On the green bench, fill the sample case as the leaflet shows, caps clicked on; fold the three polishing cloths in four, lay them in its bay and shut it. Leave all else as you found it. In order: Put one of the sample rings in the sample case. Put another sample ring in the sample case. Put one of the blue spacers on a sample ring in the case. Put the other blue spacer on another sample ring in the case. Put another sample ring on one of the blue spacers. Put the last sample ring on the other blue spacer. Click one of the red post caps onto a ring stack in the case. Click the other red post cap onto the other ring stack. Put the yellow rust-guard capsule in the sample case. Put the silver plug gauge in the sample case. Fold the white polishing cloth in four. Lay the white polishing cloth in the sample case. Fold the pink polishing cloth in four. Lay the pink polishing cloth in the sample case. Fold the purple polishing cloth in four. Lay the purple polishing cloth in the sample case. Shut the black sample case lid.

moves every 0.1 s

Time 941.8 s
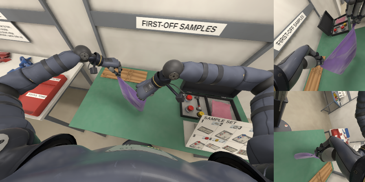C557 R505606314497595530411511456000t518543624i526552626m505540621r490543556l478542551e604556298 L466606354513599505410514460000t517456625i526449626m506453625r490457556l478459551e376564293 E506557

R500493499506507504500 L500492500
R500494499505506503500 L500494500
R500496499504505502500 L500495500
R500497499503504502500 L500497500
L500498500
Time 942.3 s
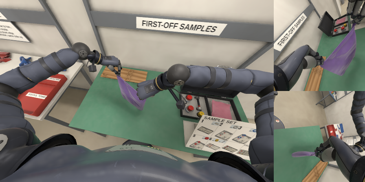C557 R505603314495592538406509468000t518543624i526552626m505539621r490543556l478542551e607556296 L466603354513599505410514460000t517456625i526449626m506453625r490457556l478459551e376563294 E506557

R500499500
hold
hold
hold
hold
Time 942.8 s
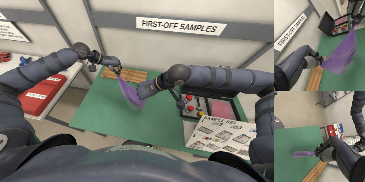C557 R505603314495592538406509468000t518543624i526552626m505539621r490543556l478542551e607556296 L466603354513599505410514460000t517456625i526449626m506453625r490457556l478459551e376563294 E506557

hold
hold
hold
hold
hold
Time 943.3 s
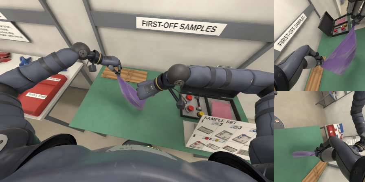C557 R505603314495592538406509468000t518543624i526552626m505539621r490543556l478542551e607556296 L466603354513599505410514460000t517456625i526449626m506453625r490457556l478459551e376563294 E506557

hold
hold
hold
hold
hold
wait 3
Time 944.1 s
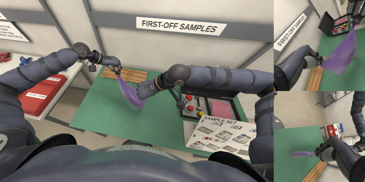C557 R505603314495592538406509468000t518543624i526552626m505539621r490543556l478542551e607556296 L466603354513599505410514460000t517456625i526449626m506453625r490457556l478459551e376563294 E506557

R499500500501501500500 L499500501
R498500502502502500500 L497500503
R497500502503502500500 L496500504
R497501502503502501500 L496500504
R497501503504502501500 L496500504
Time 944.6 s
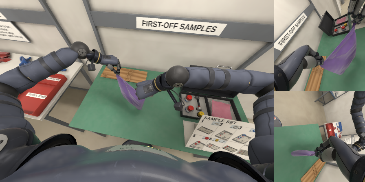C557 R503603316496590542405509471000t518543624i526552626m505539621r490543556l478542551e606556296 L464603356513599505410514460000t517456625i526449626m506453625r490457556l478459551e376563294 E506557

R497500503504502501500 L496500504
R497500502503502500500 L496500504
R497500502503503500500e497499503 L496500504
R497500502503503501500 L496500504
R497500502503502501500 L496500504
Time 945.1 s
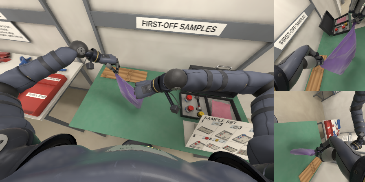C557 R502603317497588548403510476000t518543624i526552626m505539620r490543556l478542551e605557297 L462603358513599505410514460000t517456625i526449626m506453625r490457556l478459551e376563294 E506557

R497501502503502501500 L496500504
R497501502503502501500 L496500504
R497500503504502500500 L496500504
R497499503504502500500 L496500504
R497500502503502501500 L496500504
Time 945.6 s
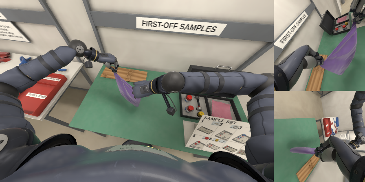C557 R500603319498584554403510480000t518543624i526552626m505539620r490543556l478542551e603559298 L460603360513599505410514460000t517456625i526449626m506453625r490457556l478459551e376563294 E506557

R497501502503503501500 L496500504
R497501502503503501500 L496500504
R497500502503502501500 L496500504
R497499502503502500500 L496500504
R497500502504502500500 L495500504
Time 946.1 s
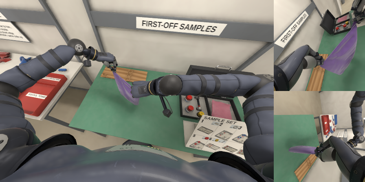C557 R498603321499581558402510485000t518543624i526552626m505539620r490543556l478542551e601561299 L458603363513599505410514460000t517456625i526449626m506453625r490457556l478459551e376563294 E506557

R497501502503502501500 L495500504
R497501502503502501500 L496500504
R498500502503503500500 L496500504
R498500502503503500500 L496500505
R497500503503502501500 L496500505
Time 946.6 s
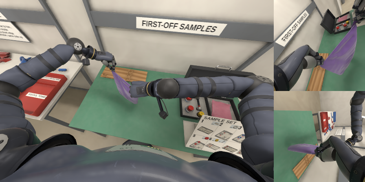C557 R497603322501578563401509490000t518543624i526552626m505539620r490543556l478542551e599564300 L455603365513599505410514460000t517456625i526449626m506453625r490457556l478459551e376563294 E506557

R497500502503502501500 L496499504
R498500502503502500500 L496499504
R498500501503502500500 L496499503
L498500502
L499500501
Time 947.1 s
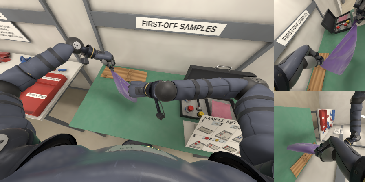C557 R495603324502575566401509493000t518543624i526552626m505539620r490543556l478542551e597567300 L454603366513599505410514460000t517456625i526449626m506454625r490457556l478459551e377563294 E506557

hold
hold
hold
hold
hold
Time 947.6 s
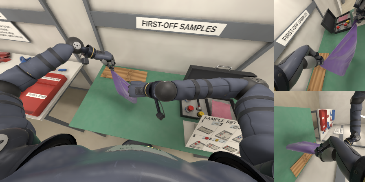C557 R495603324502575566401509493000t518543624i526552626m505539620r490543556l478542551e597567300 L454603366513599505410514460000t517456625i526449626m506454625r490457556l478459551e377563294 E506557

hold
hold
hold
hold
hold
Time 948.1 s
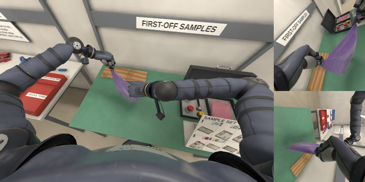C557 R495603324502575566401509493000t518543624i526552626m505539620r490543556l478542551e597567300 L454603366513599505410514460000t517456625i526449626m506454625r490457556l478459551e377563294 E506557

hold
hold
hold
hold
hold
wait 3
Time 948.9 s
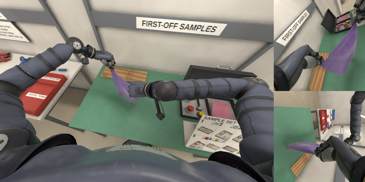C557 R495603324502575566401509493000t518543624i526552626m505539620r490543556l478542551e597567300 L454603366513599505410514460000t517456625i526449626m506454625r490457556l478459551e377563294 E506557

hold
hold
R501500500498502501500
R501500500497504501500
R500500500496506502500
R500500500495508503500
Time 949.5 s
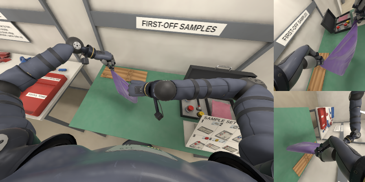C557 R495603324504578563400506499000t518543624i526552626m505539620r490543556l478542551e597568301 L454603366513599505410514460000t517456625i526449626m506454625r490457556l478459551e377563294 E506557

R500500501494510503500e495501503
R500499501493511503500
R500499501493511503500
R500500501493511503500 L500500499
R500500500493510504500
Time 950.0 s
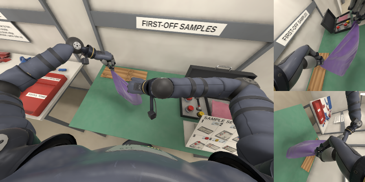C557 R495603324510585551402501518000t517543624i526552626m505539620r490543556l478542551e594569302 L454603366513599505410514460000t517456625i526449626m506454625r490457556l478459551e377563294 E506557

R500499500493510504500
R500499501493511503500 L500499500
R500499501493511503500
R500500501493511504500
R500500501493511504500
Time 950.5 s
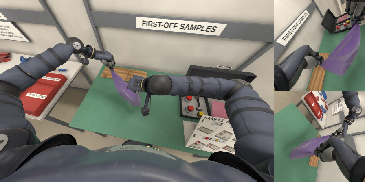C557 R495603324513592537408498538000t517543624i526552626m505539620r490543556l478542551e591572302 L454603366513599505410514460000t517456625i526449626m506454625r490457556l478459551e377563294 E506557

R500499501493511503500
R500499501493510503500
R500499501494510504500 L501500499
R500500501494511504500
R500499501493511504500
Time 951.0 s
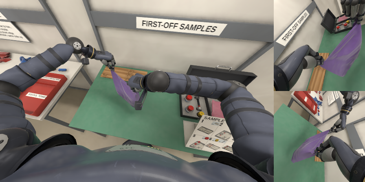C557 R495603324512597522417497556000t517544624i526552626m505539620r490543556l478542551e588575303 L454603366513599505410514460000t517456625i526449626m506454625r490457556l478459551e376563294 E506557

R500499501493510503500
R500500501493510503500
R500500501493511503500
R500500501494511504500
R501499501494510504500
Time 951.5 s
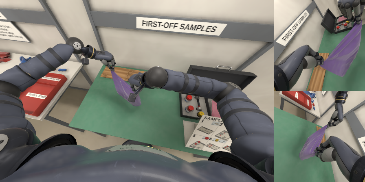C557 R495603324508599508430500571000t517544624i526552626m505539620r490543556l478542551e586577303 L454603366513599505410514460000t517456625i526449626m506454625r490457556l478459551e376563294 E506557

R501500501493510503500
R501500501493511503500
R500500502494511504500
R500500501494510504500 L501500499
R500499501494509503500e499500501
